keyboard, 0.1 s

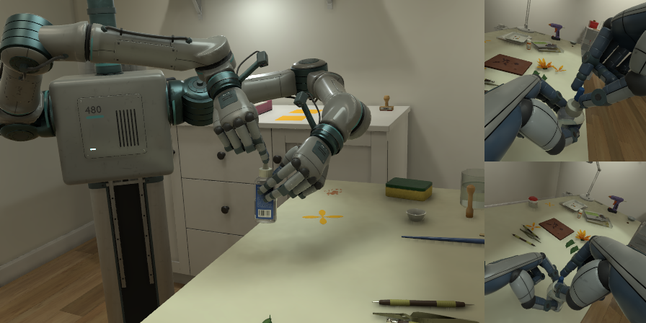R 26 211 884, 40 92 -3, -5 -1 -100, 0, tips 15 35 122, 16 62 122, 6 37 86, -8 32 79, -18 32 71. L 28 275 879, -79 61 3, 3 -1 100, 22, tips 15 -26 122, 24 -62 123, 6 -64 123, -8 -28 64, -17 -31 56. Camera 400, -1 24 97, 100 6 0

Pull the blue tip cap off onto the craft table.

R> index 0 -1 0 L> x15
